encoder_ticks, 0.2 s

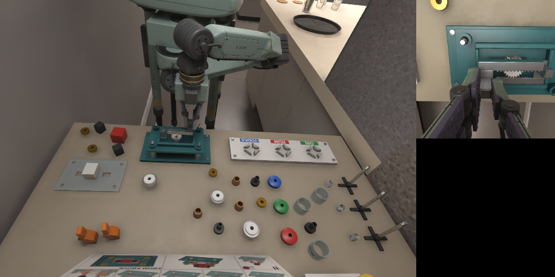R joints -100 108 51 132 49 103 124, 461 115 131, 0 0 -100, 21 -98 0, 12. Torso joints 578. Base. Camera 929 219 571, -68 -6 -73, -19 98 9
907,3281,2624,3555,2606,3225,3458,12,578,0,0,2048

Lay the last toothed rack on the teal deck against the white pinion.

902,3285,2624,3555,2605,3219,3461,7,577,0,0,2048
